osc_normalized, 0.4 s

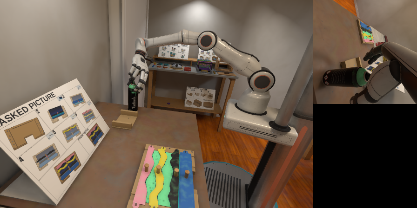R 737 202 169, 27 42 -86, -79 61 5, 122, tips 22 -5 177, 34 138 178, 9 138 178, -14 57 94, -30 55 84. Base. Camera 219 1039 519, 35 -83 -43, -90 -42 7

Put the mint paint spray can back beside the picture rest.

[-0.042, -0.016, 0.391, 0.000, 0.000, 0.000, -0.80, 0.000, 0.000, 0.000, 0.000, 0.000, 0.000, 0.000, 0.000, 0.000, 0.000, 0.000, 0.000, 0.000, 0.000, 0.000, 0.000, 0.000, 0.000]
